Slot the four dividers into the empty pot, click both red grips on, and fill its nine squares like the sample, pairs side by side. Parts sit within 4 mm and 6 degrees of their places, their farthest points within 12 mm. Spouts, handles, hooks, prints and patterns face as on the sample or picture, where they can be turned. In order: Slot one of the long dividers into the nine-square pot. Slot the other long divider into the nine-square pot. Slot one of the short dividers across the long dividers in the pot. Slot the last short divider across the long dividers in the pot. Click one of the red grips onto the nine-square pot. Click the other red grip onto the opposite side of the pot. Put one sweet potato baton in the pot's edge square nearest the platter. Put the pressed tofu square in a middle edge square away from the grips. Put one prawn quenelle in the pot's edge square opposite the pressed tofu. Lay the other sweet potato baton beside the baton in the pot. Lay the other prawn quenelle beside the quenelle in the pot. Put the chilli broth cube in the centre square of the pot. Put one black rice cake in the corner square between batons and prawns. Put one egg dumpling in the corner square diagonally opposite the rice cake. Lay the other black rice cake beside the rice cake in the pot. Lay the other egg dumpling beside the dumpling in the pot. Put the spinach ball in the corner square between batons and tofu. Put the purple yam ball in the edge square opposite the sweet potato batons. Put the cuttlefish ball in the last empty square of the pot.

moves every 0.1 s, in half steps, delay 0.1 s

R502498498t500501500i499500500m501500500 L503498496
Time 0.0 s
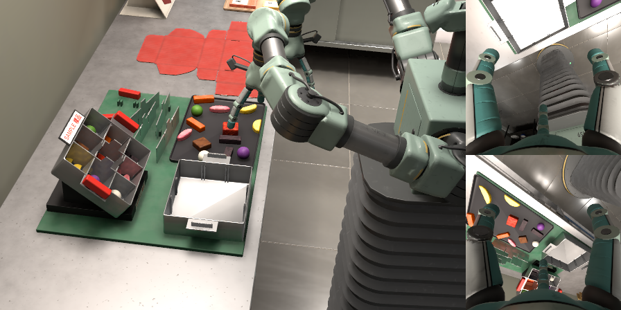C536 R549751681500600500497500400142t500418647i571541647m429541647e605666716 L528735610500600500503500600142t500582647i571459647m429459647e542688542

Rt500509500i492496500m508496500
Rt500512500i490494500m510494500
Rt500511500i491494500m509494500
R503496496t500508499i491495499m509495499
Rt500506500i491495500m509495500
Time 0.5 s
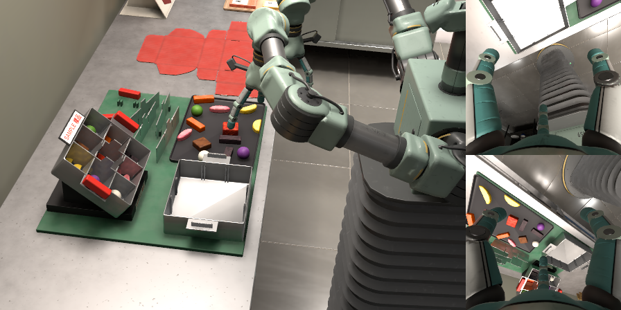C536 R549751681500600500497500400124t500430647i561535647m439535647e605666716 L528735610500600500503500600142t500582647i571459647m429459647e542688542

Rt500505500i491495500m509495500
Rt500506500i490494500m510494500
Rt500507500i490494500m510494500
Rt500508500i490494500m510494500
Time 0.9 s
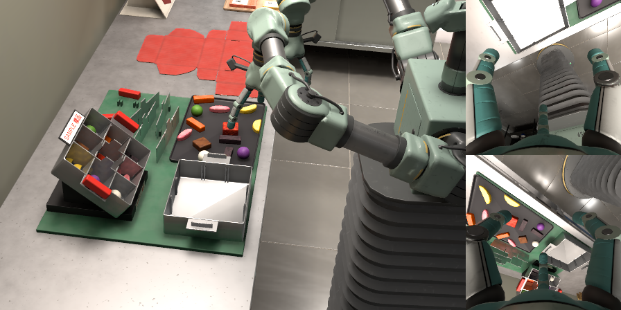C536 R549751681500600500497500400099t500439647i548528647m452528647e605666716 L528735610500600500503500600142t500582647i571459647m429459647e542688542

Rt500508500i490494500m510494500
Rt500508500i490494500m510494500
Rt500508500i490494500m510494500
Rt500508500i489494500m511494500
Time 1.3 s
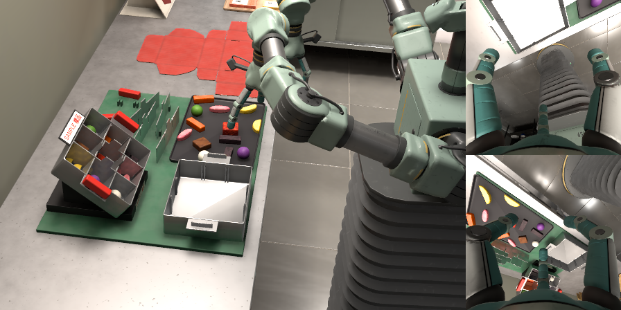C536 R549751681500600500497500400074t500449647i536521647m464521647e605666716 L528735610500600500503500600142t500582647i571459647m429459647e542688542

Rt500512500i489494500m511494500
Rt500512500i489494500m511494500
Rt500512500i495497500m505497500
Rt500512500i495497500m505497500
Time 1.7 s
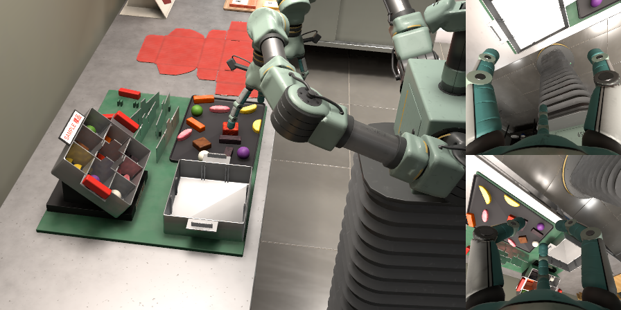C536 R549751681500600500497500400046t500462647i524514647m476514647e605666716 L528735610500600500503500600142t500582647i571459647m429459647e542688542

Rt500513500
Rt500504499i493496498m507496498
Rt500513495i481489491m519489491
Rt500505499i495497498m505497498
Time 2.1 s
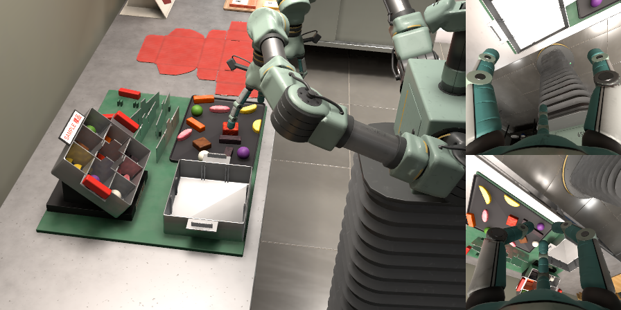C536 R549751681500600500497500400029t500474646i518511646m482511646e605666716 L528735610500600500503500600142t500582647i571459647m429459647e542688542

Rt500511497i490494495m510494495
Rt500497502i510506504m490506504
Rt500496502
hold
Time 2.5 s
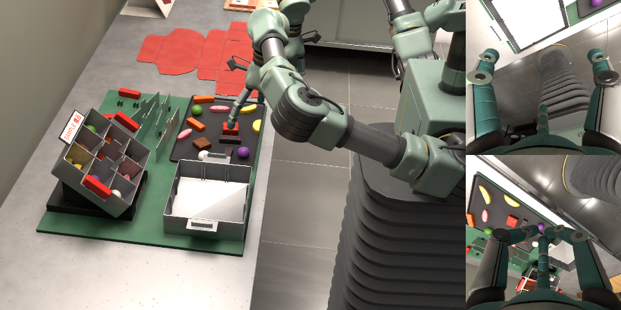C536 R549751681500600500497500400016t500481645i513507644m487507644e605666716 L528735610500600500503500600142t500582647i571459647m429459647e542688542

hold
Ri502501501m498501501
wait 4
R505494497
hold
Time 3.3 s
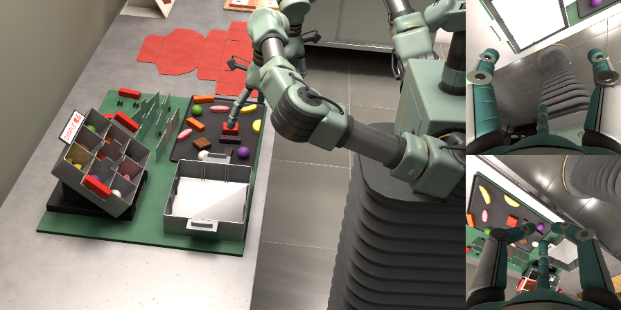C536 R549751681500600500497500400029t500478646i520512647m480512647e605666716 L528735610500600500503500600142t500582647i571459647m429459647e542688542

hold
hold
hold
B500499502
B499494509
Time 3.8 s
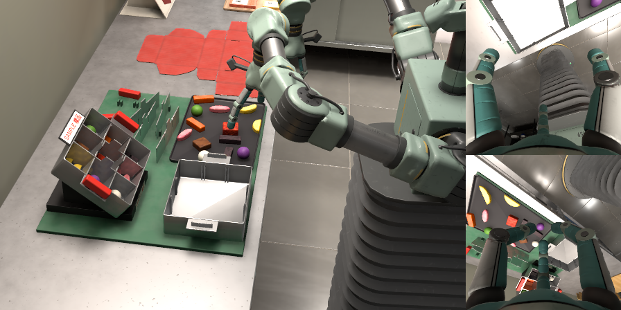C536 R549751681500600500497500400029t500478646i520512647m480512647e605666716 L528735610500600500503500600142t500582647i571459647m429459647e542688542

B498487519
B497480531
B497473541
B496466550
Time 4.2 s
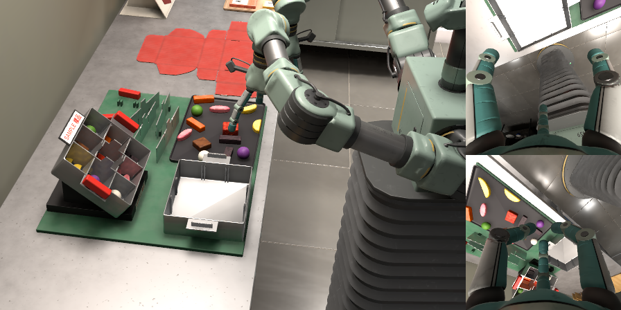C536 R543750680500600500505500400029t500478646i520512647m480512647e596666720 L528735608500600500495500600142t500582647i571459647m429459647e548688542

B496460559
L502498502 B495456567
R502498498 B495452573
B495448577
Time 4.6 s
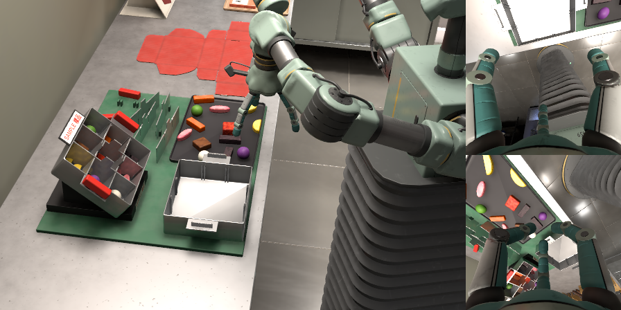C536 R530751679500600500524500403029t500478646i520512647m480512647e575666728 L529735606500600500476500597142t500582647i571459647m429459647e561688544

B496446581
B496445583
B496445583
B495445582
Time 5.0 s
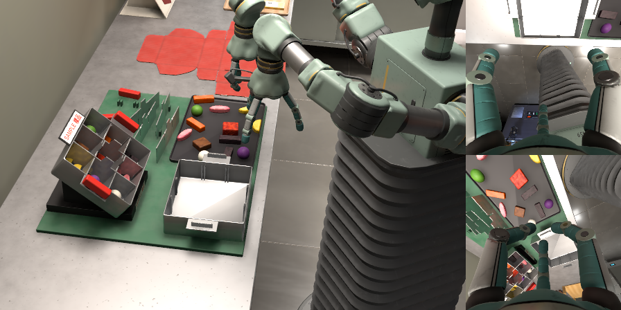C536 R514751674500600500546500411029t500478646i520512647m480512647e546666731 L530735602500600500454500589142t500582647i571459647m429459647e576688550

B495448579
B495451575
B496455568
B496459561
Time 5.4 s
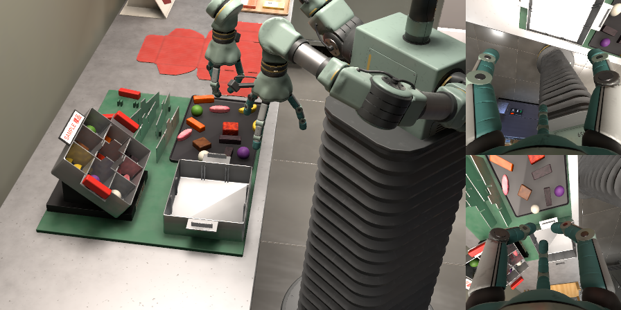C536 R501751665500600500564500423029t500478646i520512647m480512647e520666728 L533735599500600500436500577142t500582647i571459647m429459647e589688557

B496464553
B497471545
B497478534
B498485523
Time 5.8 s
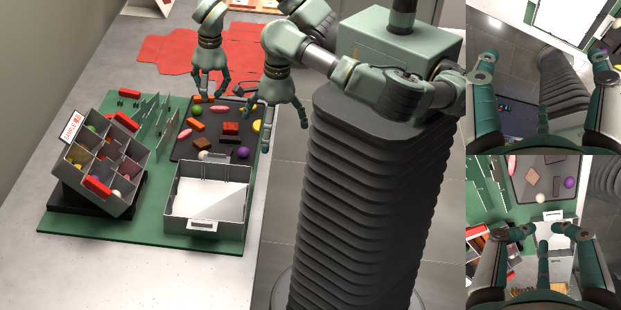C536 R494751659500600500574500433029t500478646i520512647m480512647e505665723 L534735597500600500426500567142t500582647i571459647m429459647e596688563

B499492512
hold
hold
hold
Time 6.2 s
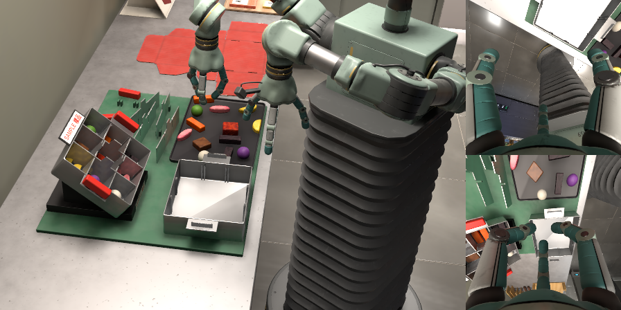C536 R494751657500600500575500434029t500478646i520512647m480512647e502665722 L535735596500600500425500566142t500582647i571459647m429459647e597688564

hold
hold
R499488506500498500500
R494480511500494500500
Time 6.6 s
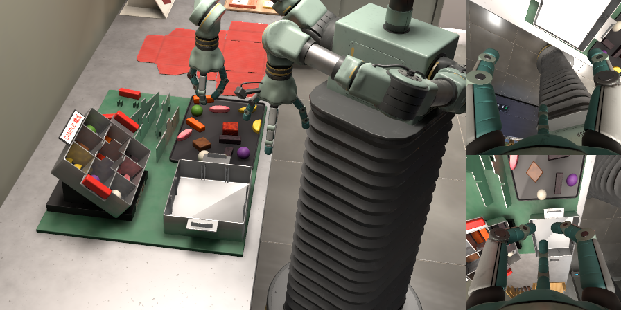C536 R493751657500600500575500434029t500478646i520512647m480512647e502666723 L535735597500600500425500566142t500582647i571459647m429459647e596688565

R479482530500486500500
R461494551500478500500
R439516577500466500500
R423538596500458502500
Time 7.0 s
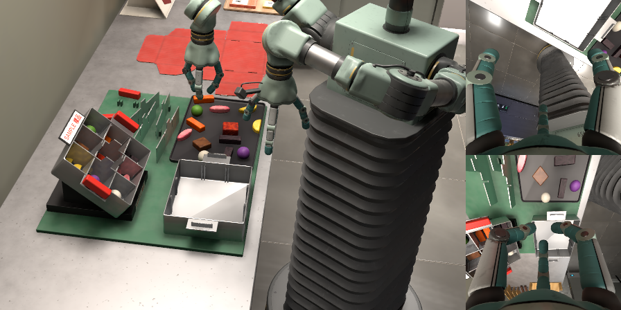C536 R488749664501600500582500442029t500478646i520512647m480512647e503668730 L535735596500600500425500566142t500582647i571459647m429459647e596688565

R415558605500454502500
R414574607500454502500
R420590598502456502500 L504498499
R431602588502460502500
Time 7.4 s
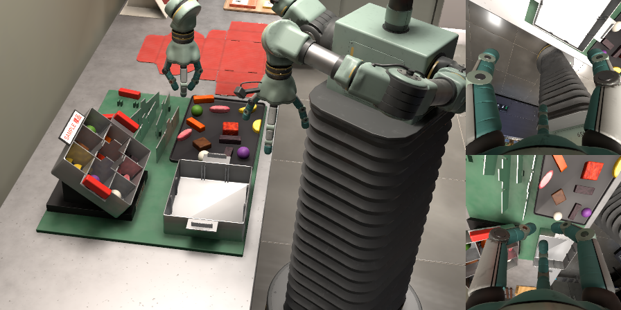C536 R474760680500600499593499464029t500478646i520512647m480512647e502679742 L535735597500600500425500566142t500582647i571459647m429459647e596688565

R447610567502470502500
R463608550502478500500
R480588528
R492562517
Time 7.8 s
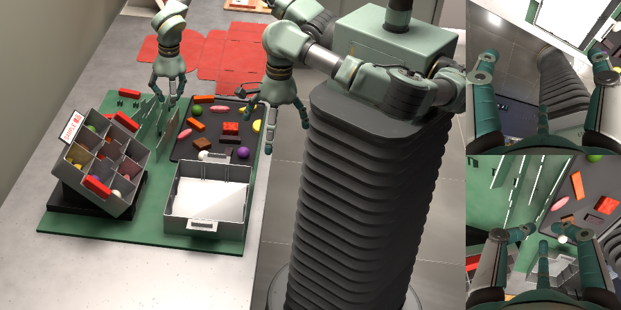C536 R466777689501600500597499477029t500478646i520512647m480512647e499689745 L535735596500600500425500566142t500582647i571459647m429459647e597688564

R498534508500498502500
hold
hold
R504498501
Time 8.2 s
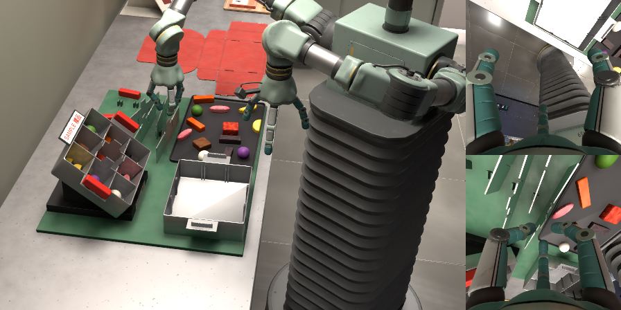C536 R466782690500600500598500478029t500478646i520512647m480512647e498692745 L535735596500600500425500566142t500582647i571459647m429459647e597688564

hold
hold
R504508499
R507522497
R507544497
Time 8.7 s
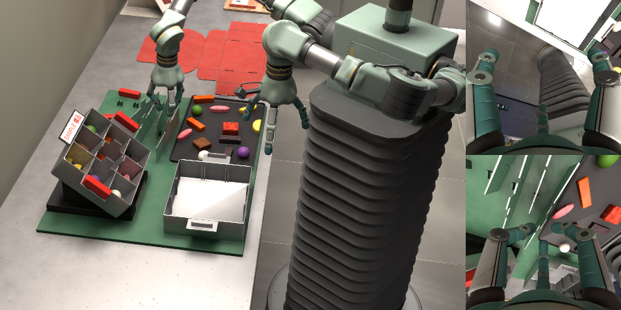C536 R466782689500600500598500478029t500478646i520512647m480512647e498692745 L535735596500600500425500566142t500582647i571459647m429459647e597688564

R507558497
R504558499
R504546499
R504526501
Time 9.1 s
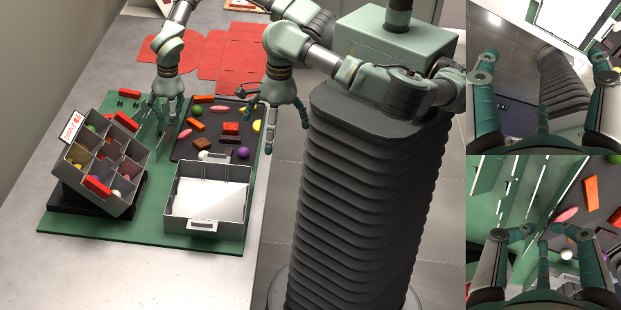C536 R466792689500600500598500478029t500478646i520512647m480512647e495698743 L535735596500600500425500566142t500582647i571459647m429459647e597688564

hold
hold
R504498501
hold
hold
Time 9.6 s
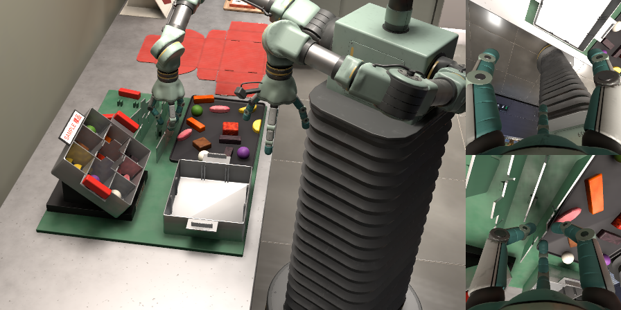C536 R466794689500600500598500478029t500478646i520512647m480512647e494699743 L535735596500600500425500566142t500582647i571459647m429459647e597688564

Rt500504500i496498500m504498500
Ri496497500m504497500
Rt500504500i496497500m504497500
Rt500504500i495497500m505497500
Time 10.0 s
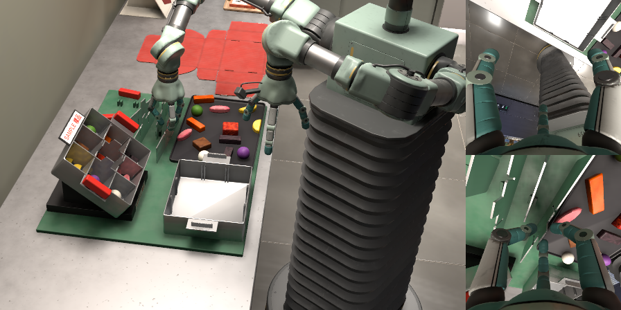C536 R466794689500600500598500478022t500481646i517510647m483510647e494699743 L535735596500600500425500566142t500582647i571459647m429459647e597688564

Rt500504500i495498500m505497500
Rt500504500i495497500m505497500
Rt500504500i495497500m505497500
Rt500504500i495497500m505497500
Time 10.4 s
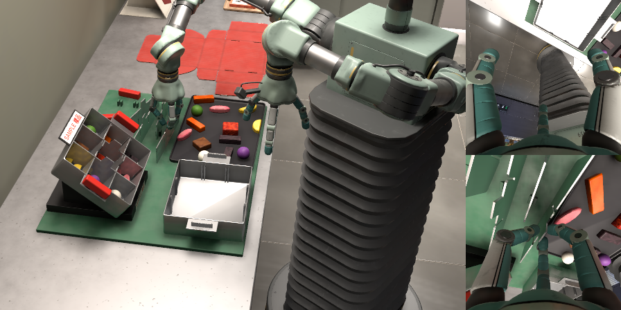C536 R466794689500600500598500478011t500486646i512507647m488507647e494699743 L535735596500600500425500566142t500582647i571459647m429459647e597688564

Rt500504500i495497499m505497499
Ri495497499m505497499
Rt500501500i498499499m502499499
Rt500509495i489493493m512493493
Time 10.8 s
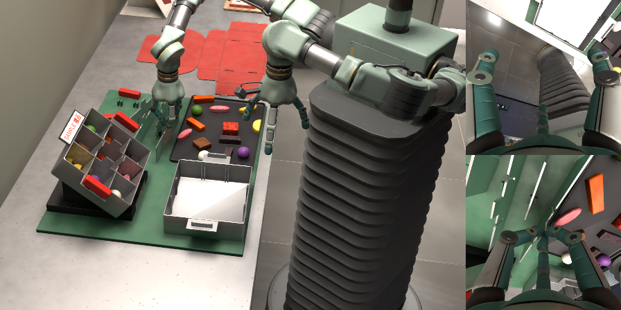C536 R466794689500600500598500478003t500488647i507505647m493505647e494699743 L535735596500600500425500566142t500582647i571459647m429459647e597688564

Rt500518489i479487484m521487484
Rt500523485i474484477m526484477
Rm526485477
Ri474485478m526485478
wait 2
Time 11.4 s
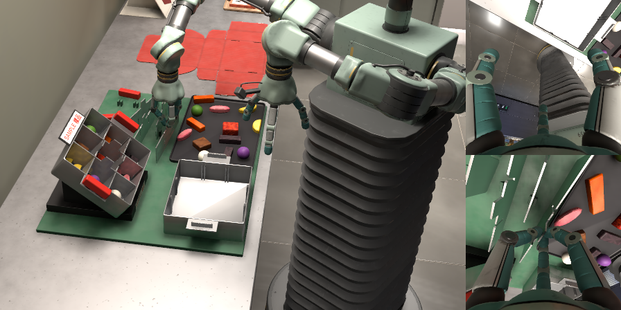C536 R466794689500600500598500478000t500490646i505503645m495503645e494699743 L535735596500600500425500566142t500582647i571459647m429459647e597688564

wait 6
R504492501
R504484501
R504470501
R504450501
R507432497
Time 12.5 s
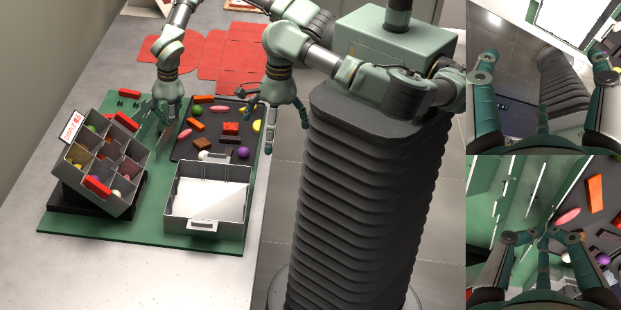C536 R466791689500600500598500478000t500490646i505503645m495503645e495698744 L535735596500600500425500566142t500582647i571459647m429459647e597688564

R514420472500498500500
R524418442
R534426405498496502500
R543442380496494501500
